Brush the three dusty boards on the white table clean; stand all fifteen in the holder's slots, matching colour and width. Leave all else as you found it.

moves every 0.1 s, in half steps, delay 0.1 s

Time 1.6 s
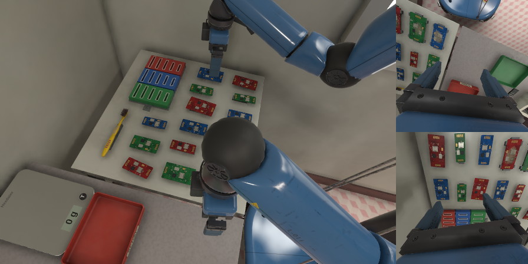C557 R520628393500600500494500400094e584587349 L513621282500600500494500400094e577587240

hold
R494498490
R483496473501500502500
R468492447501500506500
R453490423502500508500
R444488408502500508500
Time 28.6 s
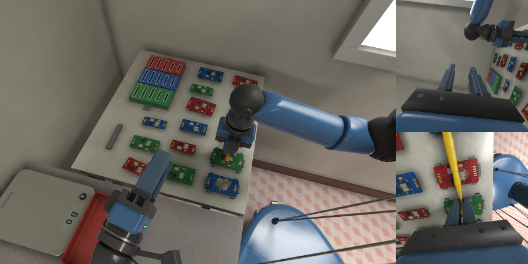C557 R534658331500600500597500475011e610608315 L491598297542486590500599515035e545606226

R528502493
R510502497
hold
hold
R499486494
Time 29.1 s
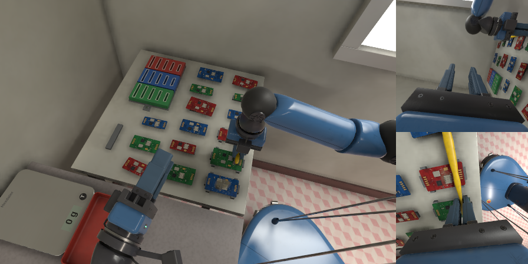C557 R539659330501600500597499475011e616609314 L491598297542486590500599515035e545606226

R496476481
R487480452
R479490425
R479498418
R483508429
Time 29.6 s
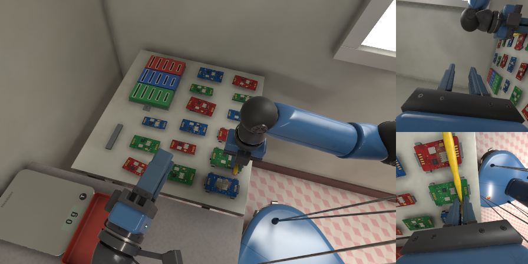C557 R535655318500600500597500475011e615609313 L491598297542486590500599515035e545606226

R490518457
R497520486
R499514498
R495506503
R468502509
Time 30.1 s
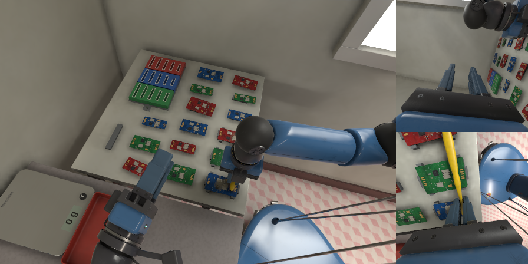C557 R534659310500600500597500475011e613608312 L491598297542486590500599515035e545606226

R443502516
R435506518
R457504513
R505504502
R549504489
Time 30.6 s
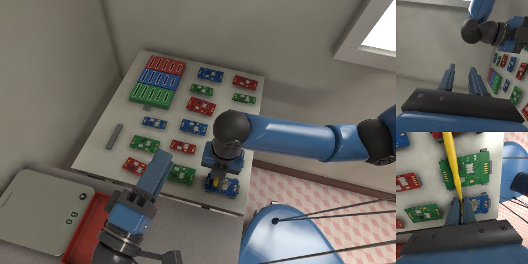C557 R522658313500600499597499475011e602606312 L491598297542486590500599515035e545606226

R562504484
R547504490
R499504503
R457504513
R444504515
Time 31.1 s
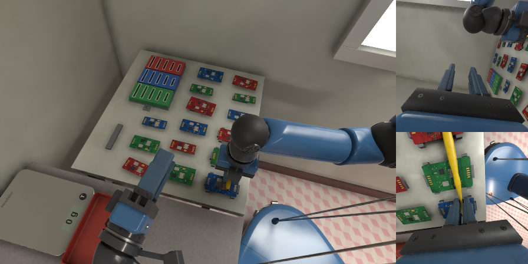C557 R529658311500600500597500475011e610608312 L492597296542486590500599515035e545606226

R458504512
R504504500
R549504489
R563504486
R546504488
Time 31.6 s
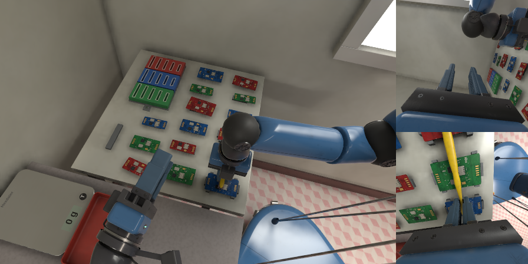C557 R528658312500600500597500475011e607607312 L491598297542486590500599515035e545606226

R500504500
R457504513
R444504515
R458504512
R504504500
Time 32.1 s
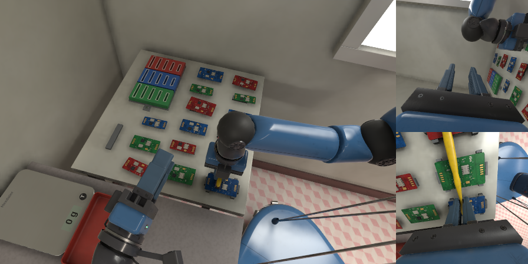C557 R522658313501600499597499475011e602606312 L491598296542486590500599515035e545606226

R549504489
R563504486
R546504488
R500504500
R457504513
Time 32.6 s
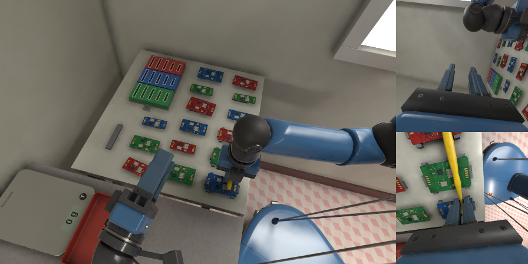C557 R532658311500600500597500475011e611608312 L492598297542486590500599515035e545606226

R444504515
R460504511
R506504499
R549504489
R563504486
